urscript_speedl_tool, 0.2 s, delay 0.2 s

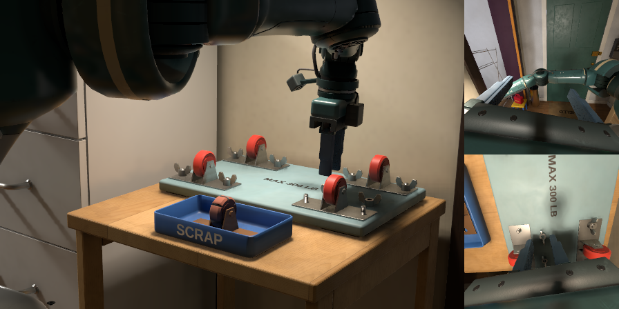R 171 317 1207, -4 100 2, 47 0 89, 33. L -117 -72 1052, 87 7 -50, -50 26 -83, 110. Base. Camera 398, 0 24 97, 100 -1 0

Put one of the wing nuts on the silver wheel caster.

speedl(in_tool([0.000, 0.000, 0.000, 0.00, 0.00, 0.00]), a=5) # right
rq_move(178) # right
speedl(in_tool([0.000, 0.000, 0.000, 0.00, 0.00, 0.00]), a=5) # left
rq_move(0) # left
set_base([0.000, 0.000, 0.00])
